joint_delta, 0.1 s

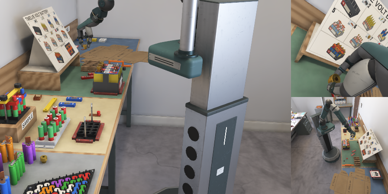R joints -25 27 115 1 0, 548 249 1047, 0 0 -100, 91 43 0, 9, tips 16 29 124, 16 61 126, 6 45 63. Torso joints 746. Base. Camera -884 1055 1431, 71 -60 -37, -63 -77 4

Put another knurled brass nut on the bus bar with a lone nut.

R554531529440497491t501510497i502490497m500500501 B500500500
